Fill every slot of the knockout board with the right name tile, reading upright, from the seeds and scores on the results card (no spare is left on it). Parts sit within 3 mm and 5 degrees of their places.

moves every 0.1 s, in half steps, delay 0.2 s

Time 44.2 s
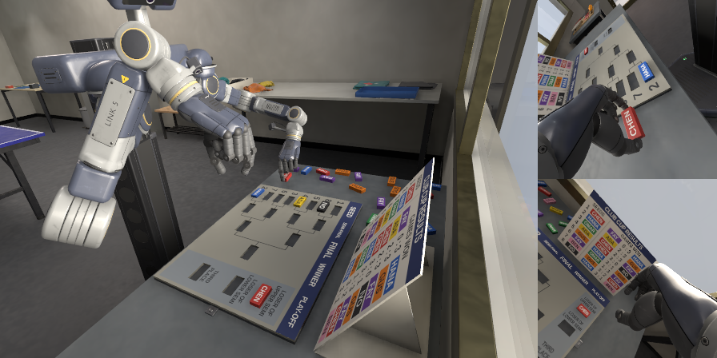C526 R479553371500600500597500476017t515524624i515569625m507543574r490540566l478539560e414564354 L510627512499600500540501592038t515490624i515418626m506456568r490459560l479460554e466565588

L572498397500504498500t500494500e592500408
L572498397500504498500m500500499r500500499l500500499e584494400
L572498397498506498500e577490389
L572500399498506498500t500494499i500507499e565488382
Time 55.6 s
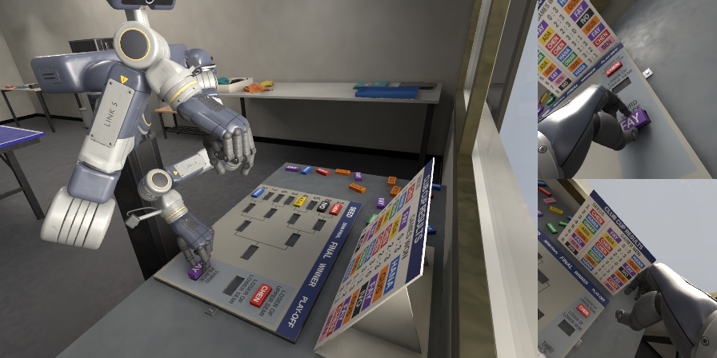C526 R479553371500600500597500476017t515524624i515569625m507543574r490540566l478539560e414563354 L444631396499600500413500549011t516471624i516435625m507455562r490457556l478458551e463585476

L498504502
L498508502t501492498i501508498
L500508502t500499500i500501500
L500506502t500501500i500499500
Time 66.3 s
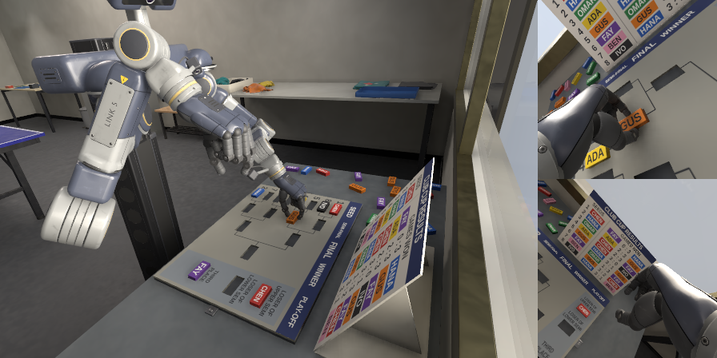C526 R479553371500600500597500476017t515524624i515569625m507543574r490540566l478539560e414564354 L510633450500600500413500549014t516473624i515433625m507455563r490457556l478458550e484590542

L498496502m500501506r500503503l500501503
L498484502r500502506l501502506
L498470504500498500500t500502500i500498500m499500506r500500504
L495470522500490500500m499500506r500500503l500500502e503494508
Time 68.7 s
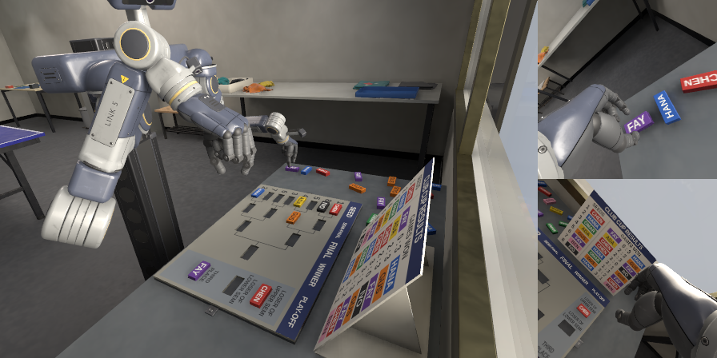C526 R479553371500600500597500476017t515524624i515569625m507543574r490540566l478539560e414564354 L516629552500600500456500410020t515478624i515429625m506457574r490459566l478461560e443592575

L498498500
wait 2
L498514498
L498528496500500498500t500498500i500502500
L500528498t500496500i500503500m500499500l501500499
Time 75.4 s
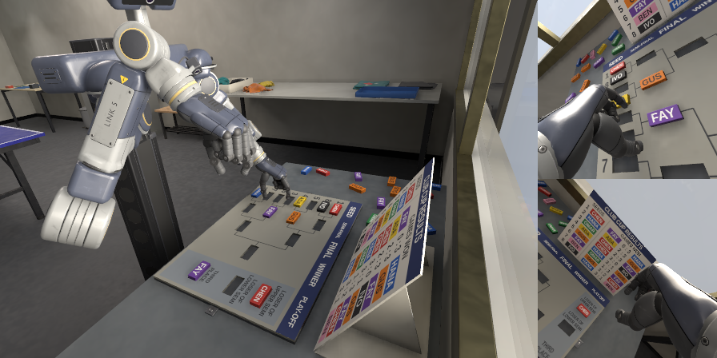C526 R479553371500600500597500476017t515524624i515569625m507543574r490540566l478539560e414564354 L498627476500600499402500522045t515494624i515412625m506457573r490460563l478460555e470594558

L549500607502446500500l500500502
L549500607502446500500l501500501
L549500605500448500500l501500501
L549500605500448500500e475498514
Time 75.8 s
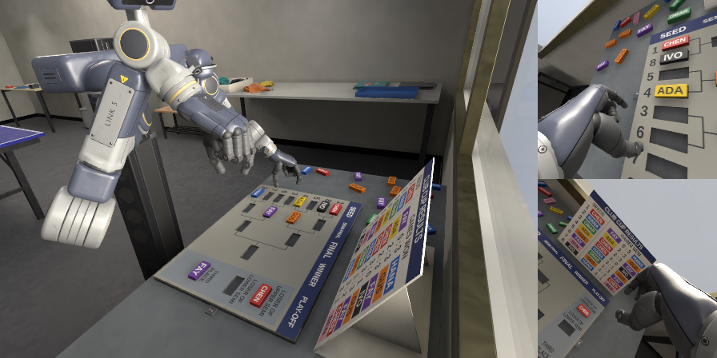C526 R479553371500600500597500476017t515524624i515569625m507543574r490540566l478539560e414564354 L509627499500600500402500481045t515495624i515412625m506457574r490460566l478460559e461593567

L547498607502446500500e484500507
L547498607502446500500e492502501
L547500603500448500500e498502498
L542506591500454500500e504500498
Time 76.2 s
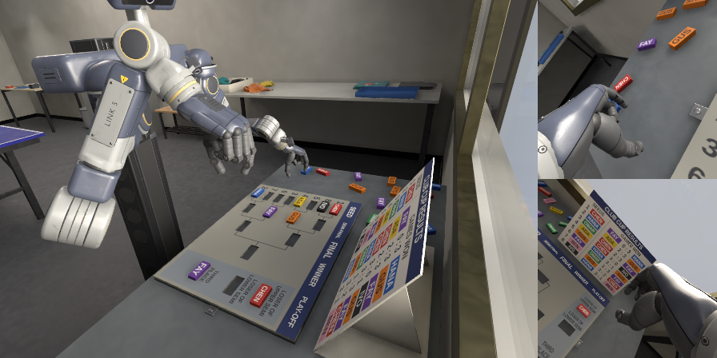C526 R479553371500600500597500476017t515524624i515569625m507543574r490540566l478539560e414564354 L520627523500600500418500443045t515495624i515412625m506457574r490460566l479461559e454593571

L535510576502462498500e508500495
L526512554502472498500e508500495
L514512537502482500500e508500497
L507506518502490500500
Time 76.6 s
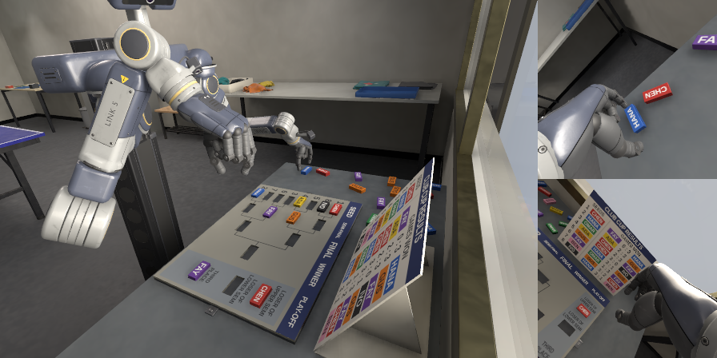C526 R479553371500600500597500476017t515524624i515569625m507543574r490540566l478539560e414564354 L529628542500600500441500420045t515495624i515412625m506457574r490460566l479461559e454593570

hold
hold
L498500502
L498502502
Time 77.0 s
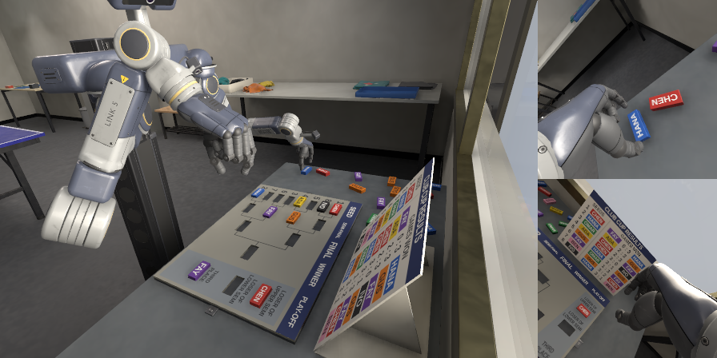C526 R479553371500600500597500476017t515524624i515569625m507543574r490540566l478539560e414564354 L531630545500600500446500416045t515495624i515412625m506457574r490460566l479461559e456593570

L498516500
L498528500498502500500t500498500i500502500
L498526500
L498516500t500495500i500505500
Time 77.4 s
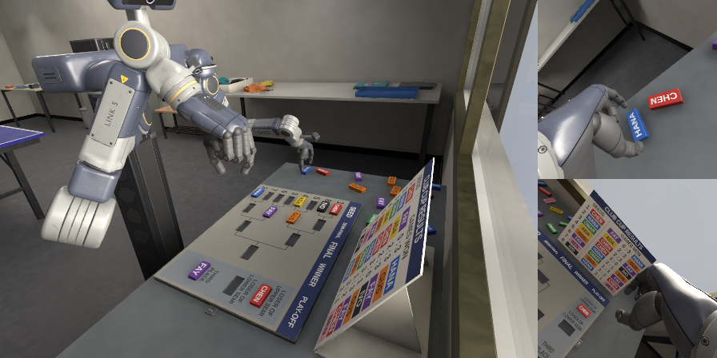C526 R479553371500600500597500476017t515524624i515569625m507543574r490540566l478539560e414564354 L531632545500600500446500416045t515495624i515412625m506457574r490460566l479461559e455594570

L498508500
Lt500492500i500509500m500500498r500500498l500500499
Lt500498500i500503500m499500500r500501500l500501500
Lt500493500i500507500m500500499r500500499l500500499
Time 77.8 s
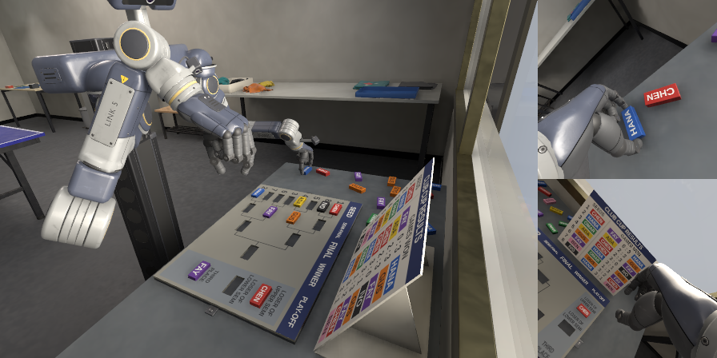C526 R479553371500600500597500476017t515524624i515569625m507543574r490540566l478539560e414564354 L531635545500600500445500416038t515490624i515417625m506457574r490460566l479461559e453595569

Lt501488499i501512499m500500497r500500497l500500497
L498496500i501511499l501499497
L498480500t501490499i501510499m500500497r500500497
L498464498500502498500t500493500i501507500m500500497r500500497l501499498
L493464488500510500500t499495500i500505500m500500497l500500498e507488512
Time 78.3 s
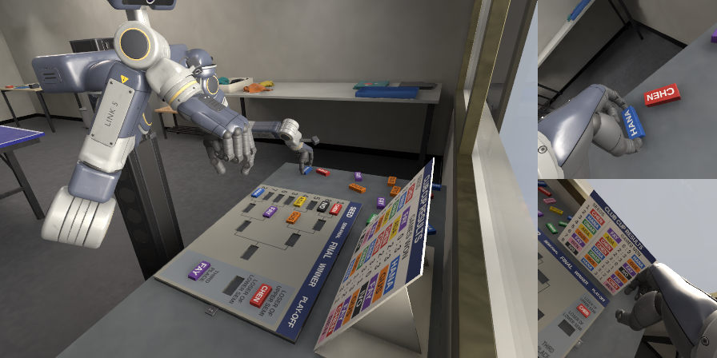C526 R479553371500600500597500476017t515524624i515569625m507543574r490540566l478539560e414564354 L531635545500600500445500416036t515489624i515419625m506457571r490460563l479460556e453595569

L486470473500522500500t500496500i500504500r500499498l500499498e503488514
L479478455500536500500t500497500i500503500r500499500l500499500e493492514
L476486439500548500500m500500501r500499501l500500501e491492515
L479492425500558500500t500498500i500503500m500500503r500500502l500501502e495488514
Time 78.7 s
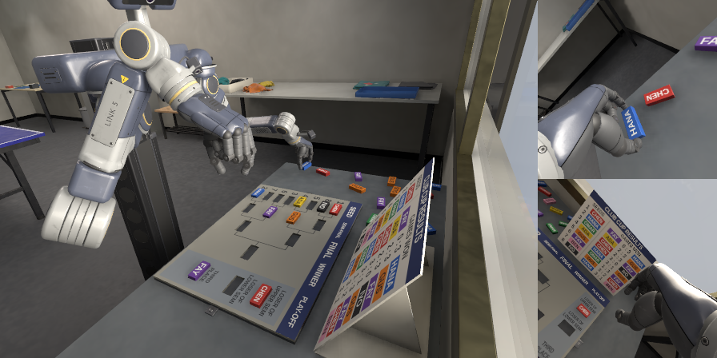C526 R479553371500600500597500476017t515524624i515569625m507543574r490540566l478539560e414564354 L529628540500600500435500424037t515489624i515418625m506457567r490459560l479459554e454593571

L481496415500562500500t500496500i500504500e505486514
L482500409500564500500t500494500i500505500m500500501e515484513
L484500407498566500500i501506500m500500499r500499499l501500500e525482510
L488498407498566500500l501500499e532482506
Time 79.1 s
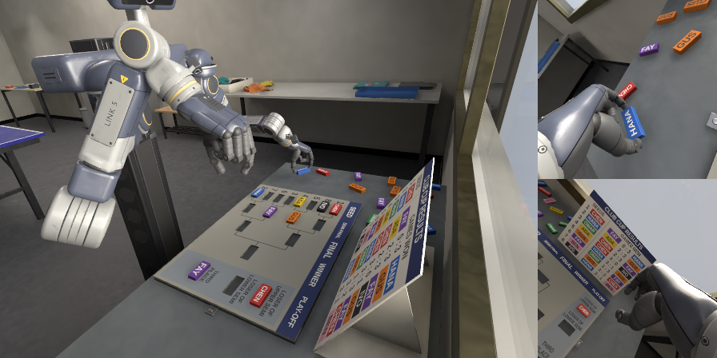C526 R479553371500600500597500476017t515524624i515569625m507543574r490540566l478539560e414563354 L525626526500600500412500453037t515490624i515418625m506457570r490459562l478460555e453590574

L488498405498564500500m500499498e540482499
L488500405498564500500t501494500r500500499e548480495
L488500407500564500500e552478495
L488498409498564500500e555474488
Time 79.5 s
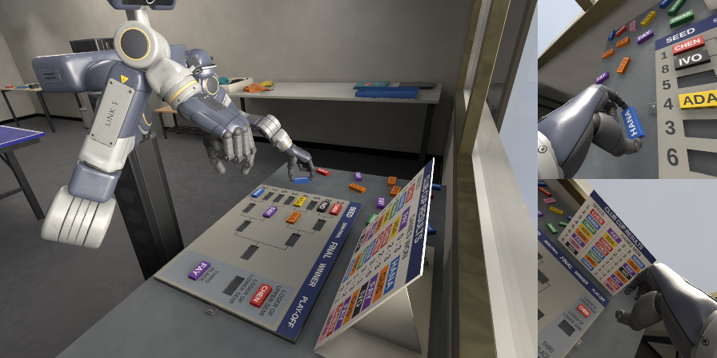C526 R479553371500600500597500476017t515524624i515569625m507543574r490540566l478539560e414563354 L522626502500600500400500508037t515489624i515418626m506456568r490459561l479460555e460586575

L484498411498564500500e559472484
L478500413498564498500e561470480
L475498415498566498500
L469498420498566500500
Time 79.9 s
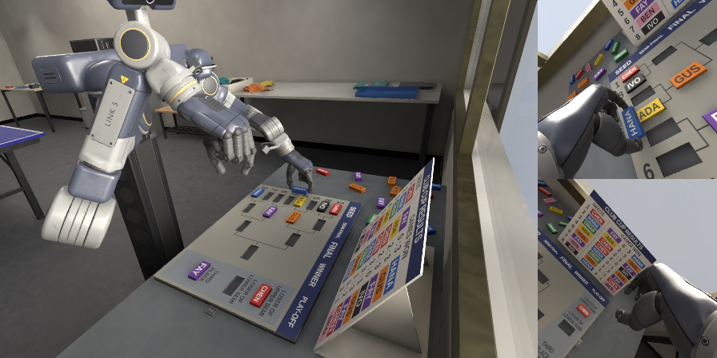C526 R479553371500600500597500476017t515524624i515569625m507543574r490540566l478539560e414564354 L519626484499600500413499550037t515489625i515418626m506456567r490459560l479460555e473581572

L463498422498564500500
L455498427498564500500
L446498433500564500500
L434498442500564500500
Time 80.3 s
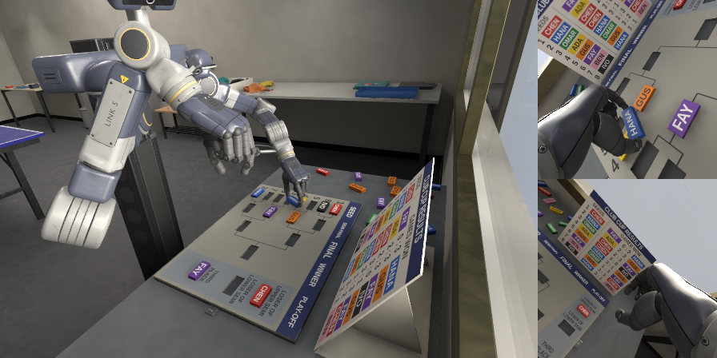C526 R479553371500600500597500476017t515524624i515569625m507543574r490540566l478539560e414564354 L511626463500600500454500589037t515489625i515418626m506456567r490459560l479460555e487573566

L422498447498564500500e541470449
L411498454498564500500
L401500462500564500500
L402506474500556500500
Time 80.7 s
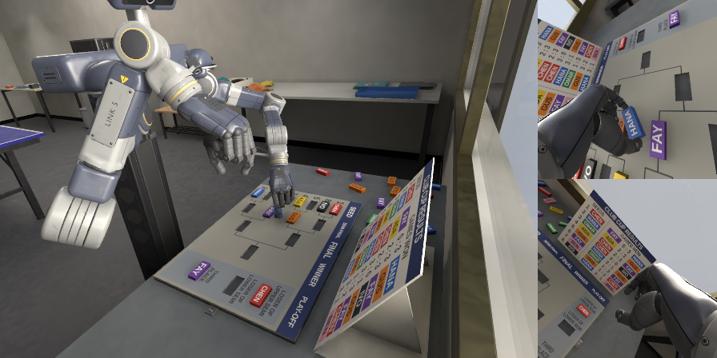C526 R479553371500600500597500476017t515524624i515569625m507543574r490540566l478539560e414563354 L498626451500600500495500600037t515489625i515418626m506456567r490459560l479460555e498566555

L411510484498546502500
L429512493498534502500e506506468
L450514497500524500500
L468514498500514500500
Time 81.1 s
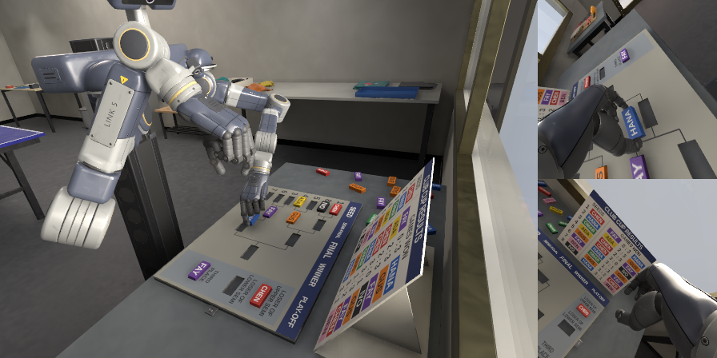C526 R479553371500600500597500476017t515524624i515569625m507543574r490540566l478539560e414564354 L475628445500600500540500592037t515489625i515418626m506456567r490459560l479460555e501566544

L480514499500506500500
hold
hold
hold
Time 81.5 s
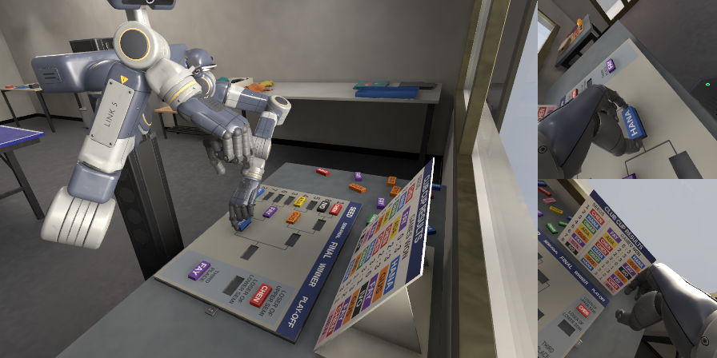C526 R479553371500600500597500476017t515524624i515569625m507543574r490540566l478539560e414563354 L469631444500600501549500587037t515489625i515418626m506456567r490459560l479460555e502567539

hold
L500500502500502500500
L502502502
L500504502
L498506502t500495500i500505500m500500499l500500499
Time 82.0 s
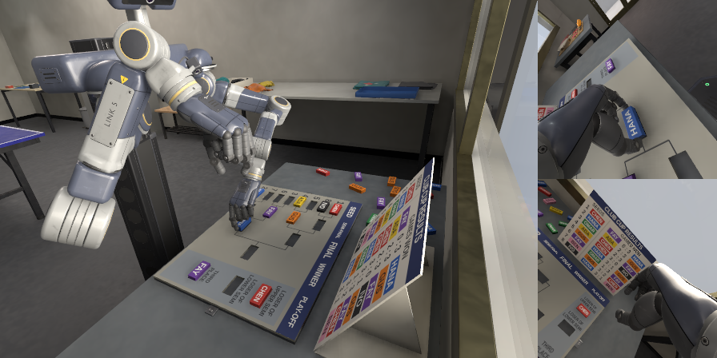C526 R479553371500600500597500476017t515524624i515569625m507543574r490540566l478539560e414563354 L469631444500600501549500587037t515489625i515418626m506456567r490459560l479460555e502567539

L498506502t500498500i500502500m500500499l500500499
L500504502t500501500i500499500m500500501l500500501
Lt500502500i500498500m500500501l500500501
Lt500503500i500497500
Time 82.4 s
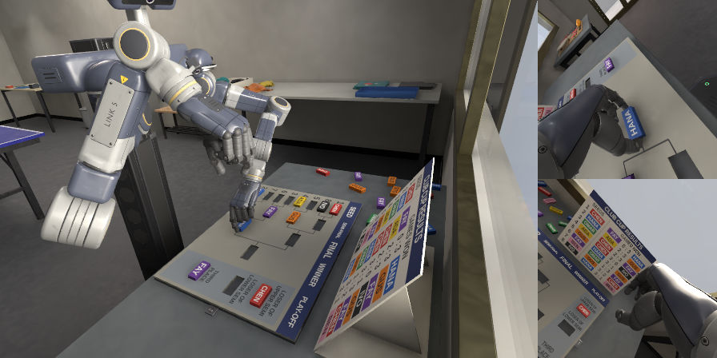C526 R479553371500600500597500476017t515524624i515569625m507543574r490540566l478539560e414564354 L469632444500600501549500587038t515489625i515418626m506456567r490459560l479460554e502568539

L498500502i500497500
hold
L498498502i500498500
L498486502
L500470504500498500500t500502500i500497500m500500501r500500501
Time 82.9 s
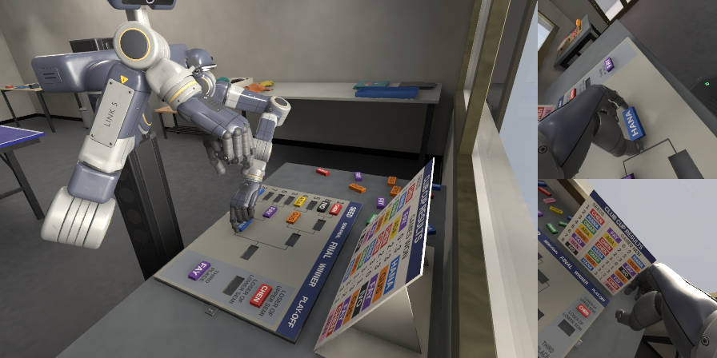C526 R479553371500600500597500476017t515524624i515569625m507543574r490540566l478539560e414564354 L469633444500600500549500587042t515492625i515415626m506456568r490459560l479460555e502568539

L515466509498490500500i500498500m500501503r500500502l500500502
L533472514498478500500m500501505l501501503
L552484523500464500500r500500502e493490543
L570494530500452500500m500500503r499500502l500500502e487492553
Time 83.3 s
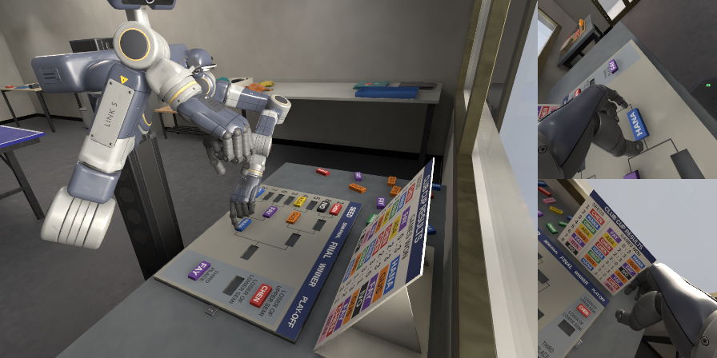C526 R479553371500600501597500476017t515524624i515569625m507543574r490540566l478539560e414564354 L471628445500600500546500589045t515494625i515412626m506456569r491459561l478460555e502566541

L585496537500444500500l500500502
L597496540500438500500r500500502
L603498543500436500500
L607498545500438500500
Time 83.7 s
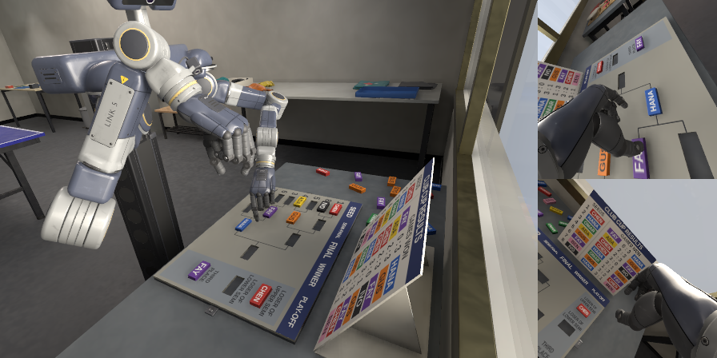C526 R479553371500600500597500476017t515524624i515569625m507543574r490540566l478539560e414564354 L486626450499600500513500599045t515495625i515412626m506457574r490459564l479461559e499565553

L613496545502438498500r500501501e478510527
L615496547502438498500e485508517
L615496547500440500500e489510509
L615498547500444500500e496508500
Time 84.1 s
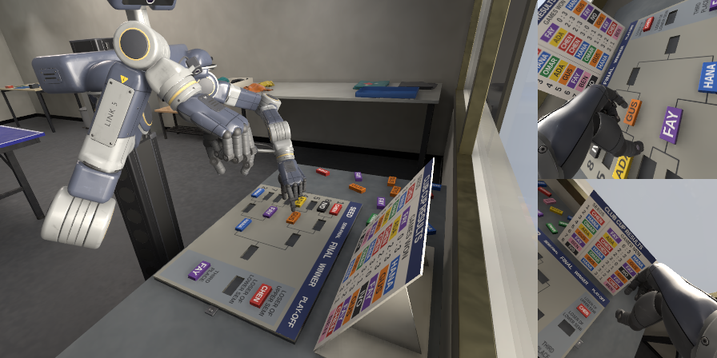C526 R479553371500600500597500476017t515524624i515569625m507543574r490540566l478539560e414563354 L510625460499600500466500594045t515495625i515412626m506457574r490459565l479461559e493568562

L617498547500448498500e503504492
L617496547500450498500e509500485
L615496547500452498500e517494479
L615496547500456498500
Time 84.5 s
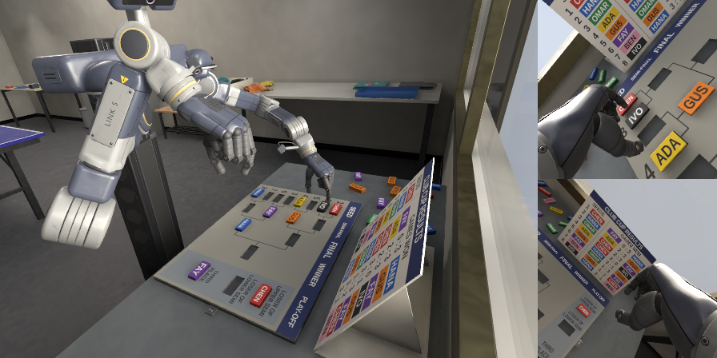C526 R479553371500600500597500476017t515524624i515569625m507543574r490540566l478539560e414564354 L536625470499600499429500570045t515495625i515412626m506457574r490460566l479461559e491569563

L617496547502460498500
L617496545502464500500
L615498545500468498500e531478454
L613496545500470498500e531474448
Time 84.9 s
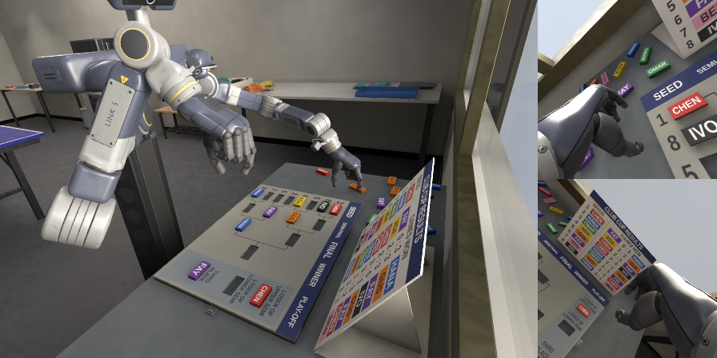C526 R479553371500600500597500476017t515524624i515569625m507543574r490540566l478539560e414564354 L560624479499600499411500545045t515495625i515412626m506457574r490460566l479461559e496568557

L601496542500476498500e530478442
L584496533500482498500e526480440
L562496524500488498500
L539498516502492498500
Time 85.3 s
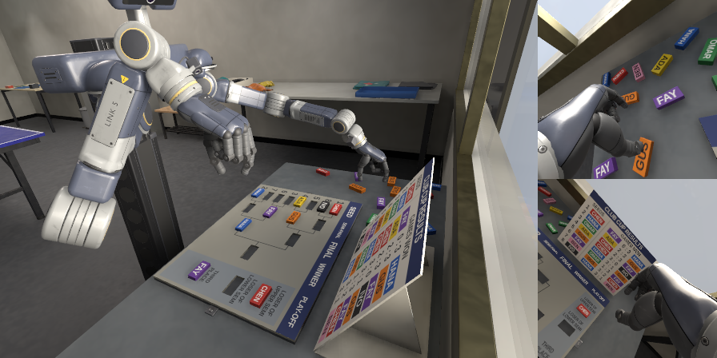C526 R479553371500600500597500476017t515524624i515569625m507543574r490540566l478539560e414564354 L588624490499600499402499520045t515495625i515412626m506457574r490460566l479461559e502563546

L518498507
L504496502500500498500
hold
hold
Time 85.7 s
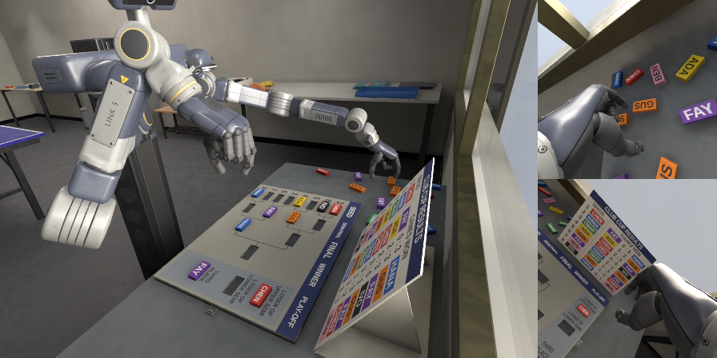C526 R479553371500600500597500476017t515524624i515569625m507543574r490540566l478539560e414564354 L598624493499600500401499513045t515495625i515412626m506457574r490460566l479461559e505560538

B500501499
B503508490
B509521474
B515535458
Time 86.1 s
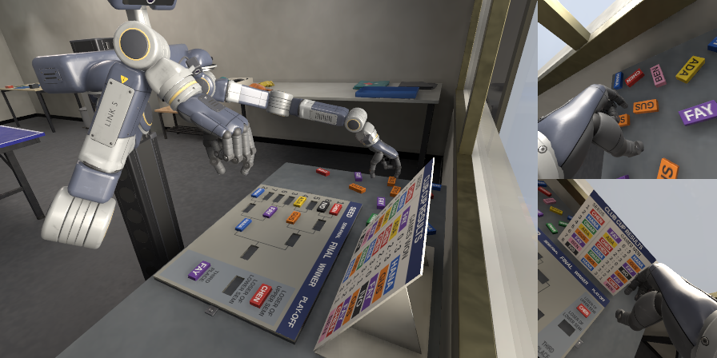C526 R479553371500600500597500476017t515524624i515569625m507543574r490540566l478539560e413564354 L598624493500600500401500513045t515495625i515412626m506457574r490460566l479461559e505560538

B519545447
B521549442
B520547444
L496496496 B517539453
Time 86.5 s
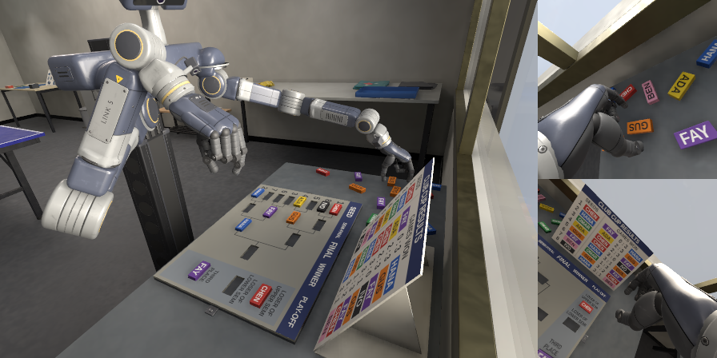C526 R475553374500600501593500464017t515524624i515569625m507543574r490540566l478539560e408563366 L607624482500600500403500525045t515495625i515412626m506457574r490460566l479461559e520560537

B511526467
B505512484
hold
hold
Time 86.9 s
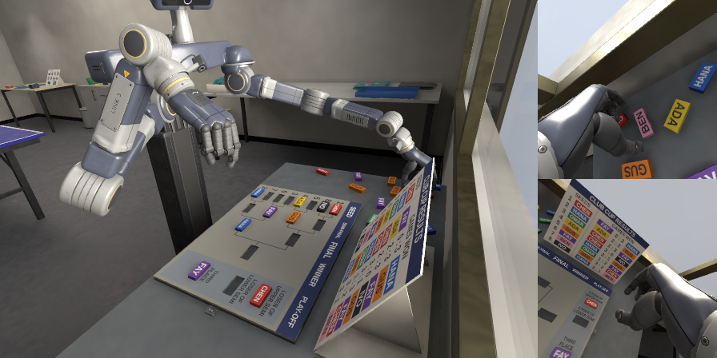C526 R472552381500600500587500451017t515524624i515569625m507543574r490540566l478539560e403564381 L618624468499600499408499539045t515495625i515412626m506457574r490460566l479461559e539560534

hold
hold
hold
hold
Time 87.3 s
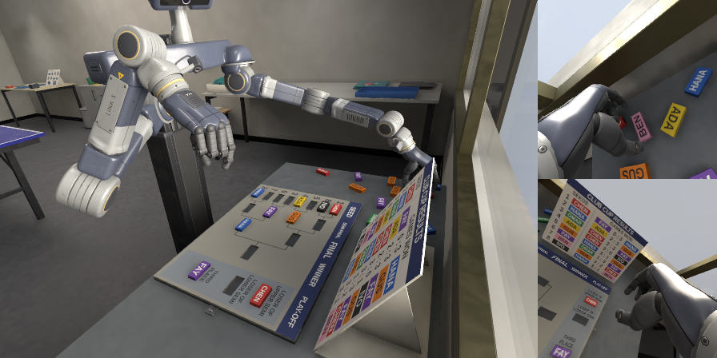C526 R470553380500600501587500451017t515524624i515569625m507543574r490540566l478539560e403564381 L617623466500600500408500539045t515495625i515412626m506457574r490460566l479461559e540560534

hold
hold
hold
L500524502
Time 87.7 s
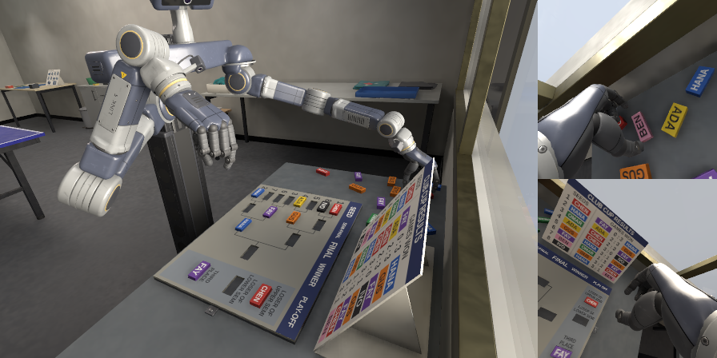C526 R471553380500600500587500451017t515524624i515569625m507543574r490540566l478539560e403564381 L618624467500600500408500539045t515495625i515412626m506457574r490460566l479461559e540560534

L504548504
L502546502
L498532502t500498500i500502500
L498520502t500497500i500503500
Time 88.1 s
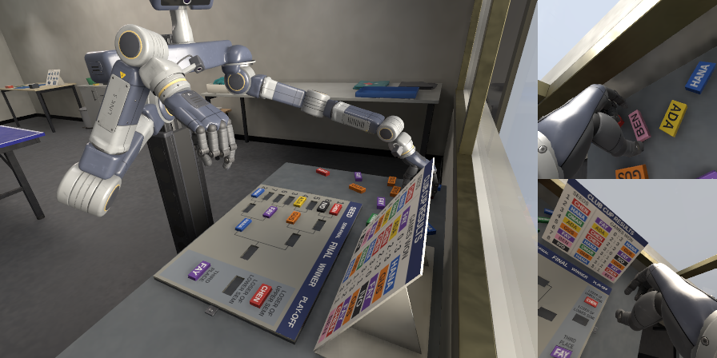C526 R470553380500600500587500451017t515524624i515569625m507543574r490540566l478539560e403564382 L618628467499600500408500539045t515495625i515412626m506457574r490460566l479461559e539562532

L498514502t500498500i500502500
L496506502t500496500i500504500
hold
Lt500497500
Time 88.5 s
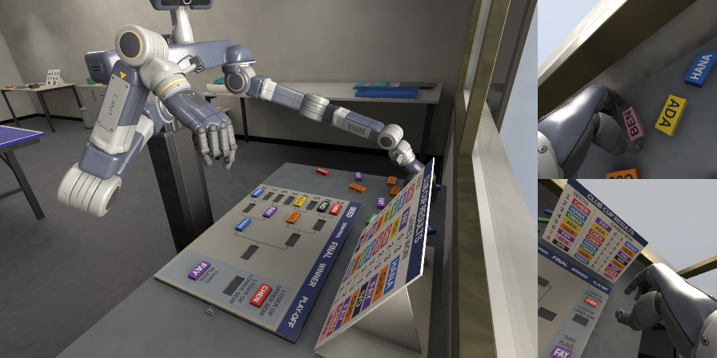C526 R470553380500600500587500451017t515524624i515569625m507543574r490540566l478539560e403564382 L618635467500600500408500539042t515492625i515414626m506457574r490460566l479461559e537565529

L498498502t500497500i500504500
Lt500491499i500509499m500500497r500500497l500500498
L498496502t501486499i501514499l501500497
L498480502t501487499m500500497r500500497
L494464502500502500500i501512499m500500497r500500497l501499497
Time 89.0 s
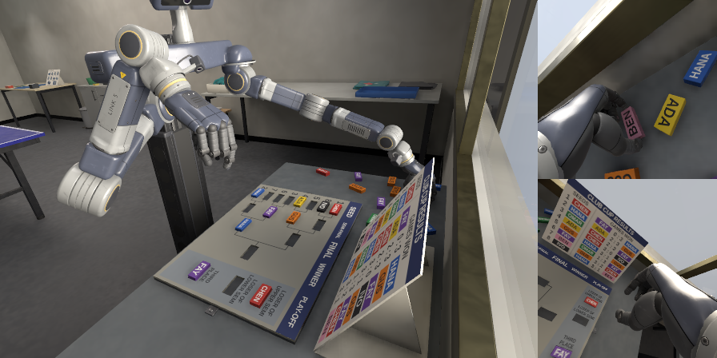C526 R470553380500600500587500451017t515524624i515569625m507543574r490540566l478539560e403564382 L618635467500600500408500539038t515490625i515418626m506457574r490460566l479461559e537565529

L478462505500510500500t500491499i500508499m500500497r500500497
L459468511500522500500t500494500i500506500m500500497r500500497l500500498
L435476514500536500500t500495500i501505500m500500497r500499498l500500498e497510582
L413484518500548500500t500497500i501504500m500499499l500499499e490514591
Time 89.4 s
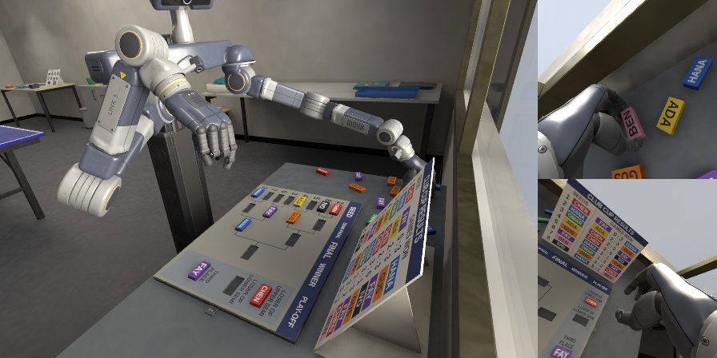C526 R470553380500600501587500451017t515524624i515569625m507543574r490540566l478539560e403564382 L616629467500600500409500542036t515489624i515418625m506457569r490460561l479460555e539564534

L391492521500558500500m500500501r499499501l500499501e478524592
L379498522500564502500t500494500i500506500e467528586
L373500522500564502500t500493500e467526574
L371500522500562502500i500507499m500500499r500499499l500500499e464522566
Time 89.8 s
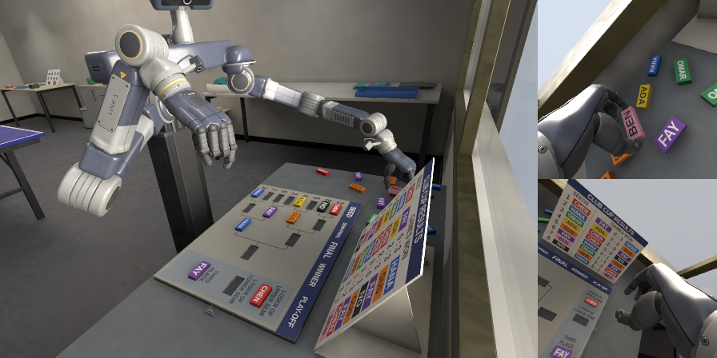C526 R471553380500600501587500451017t515524624i515569625m507543574r490540566l478539560e403563381 L598626470501600500429500570037t515490624i515418626m506456567r490459559l479459554e536567554

L369500524500558502500t501493499e464520558
L369500524500556502500t501492499i501508499m500499498r500499498l500500498e465516550
L369500522500552502500t501493500i501507500e467514544
L371500522500550502500t500495500i500505500l501500500e468512538
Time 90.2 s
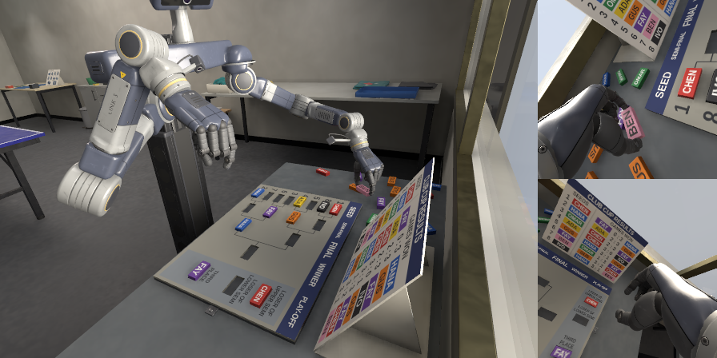C526 R470553380500600500587500451017t515524624i515569625m507543574r490540566l478539560e403564382 L574626475501600500463500593037t515489625i515418625m506456567r490458560l478459554e528572570

L371500522500546504500t500496500i500504500m500500501r500501501l501500501e470510534
L371500524500544502500t500497500i500503500m500501503r500501502l501501502e472506530
L371500524500540502500r500501503l500501502e472504528
L369502522500536502500t500496500m500500502e475502524
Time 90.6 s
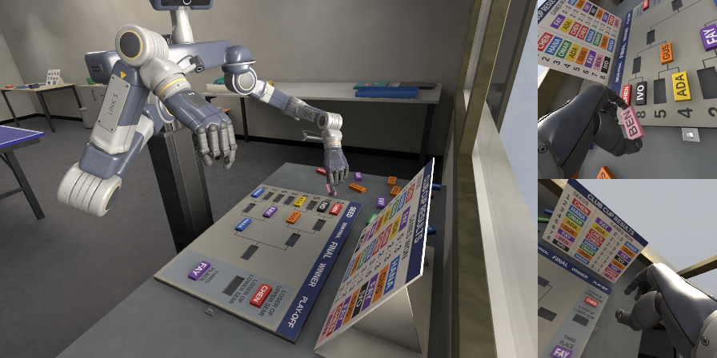C526 R470553380500600500587500451017t515524624i515569625m507543574r490540566l478539560e403564381 L542626481501600500505500600038t515489624i515418625m506456566r490458559l479459553e521575580

L371502522500534502500t500494500i501505500
L375502524500530502500t500493500i501506500r500500499
L387506521502524502500m500500499l501499499
L405510516502518502500i500507499m500500498r500499498
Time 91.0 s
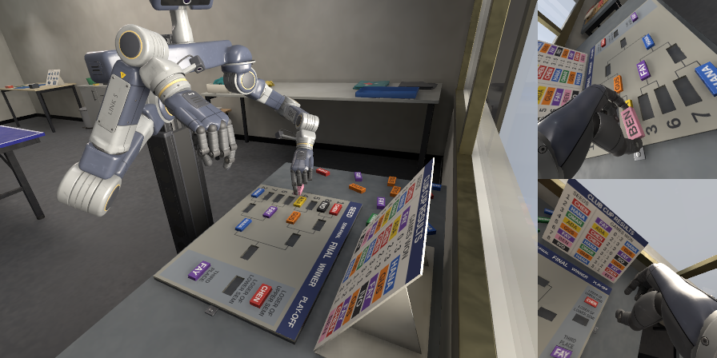C526 R470553380500600500587500451017t515524624i515569625m507543574r490540566l478539560e403564382 L517626485501600500530500595037t515490625i515418625m506456569r490459561l478460555e514576586

L429514513500514502500t500493499i500508499m500500497r500499498l500499498
L450516509500508500500
L468516508500504500500t500493500i500506500
L480512505t500495500i500504500
